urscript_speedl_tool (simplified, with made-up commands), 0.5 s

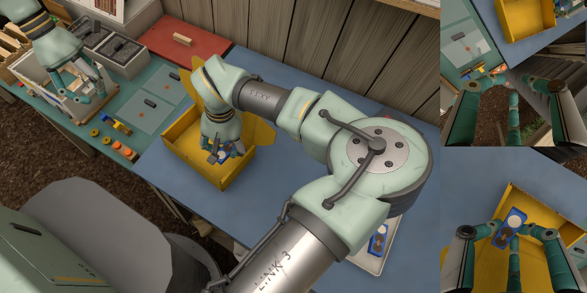R -22 602 317, 0 100 0, -76 1 65, 25, tips 0 -30 147, 12 9 144, -13 9 144. L -315 484 406, 33 91 -27, 80 -42 -42, 34, tips 0 25 147, 21 -12 147, -22 -13 147. Base. Camera 1524, -5 88 47, 100 5 0

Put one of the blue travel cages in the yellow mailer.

right: speedl(in_tool([-0.016, 0.172, 0.051, 0.00, 0.00, 0.01]), a=5)
right: rq_move(237)
right: set_thumb([0.000, 0.000, 0.000])
right: set_index([0.000, 0.000, 0.000])
right: set_middle([0.000, 0.000, 0.000])
left: speedl(in_tool([0.000, -0.001, 0.000, 0.00, 0.00, 0.00]), a=5)
left: rq_move(193)
left: set_thumb([0.000, 0.000, 0.000])
left: set_index([0.000, 0.000, 0.000])
left: set_middle([0.000, 0.000, 0.000])
set_base([0.000, 0.000, 0.000])
